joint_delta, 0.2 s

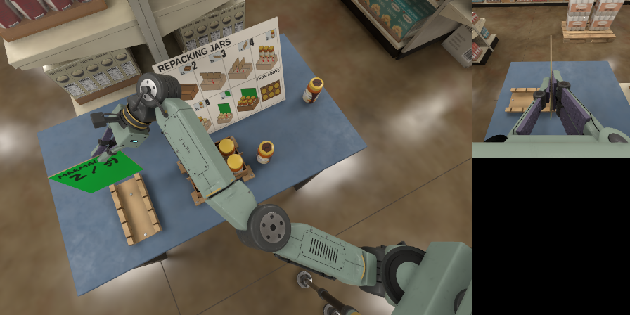R joints -28 112 90 43 129 94 -73, 952 247 258, 31 75 -58, 92 -39 -2, 2. Torso joints 592. Base. Camera 563 184 823, 21 -25 -94, -76 -65 0

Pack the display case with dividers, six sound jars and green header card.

R499501500503500501499498 B498496500
